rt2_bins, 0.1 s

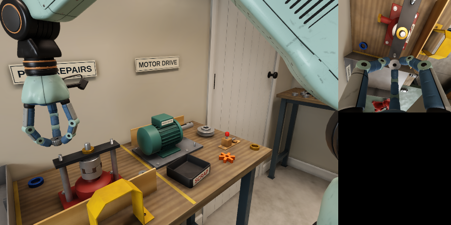R 468 306 194, 0 1 -100, -99 16 0, 24, tips 0 -20 146, 17 10 146, -17 10 145. Base. Camera -28 329 390, 77 -55 -31, -58 -81 -2

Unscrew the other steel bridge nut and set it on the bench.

0 139 124 130 128 129 105 240 128 130 127 126 127 127 130 127 127 128 128 128
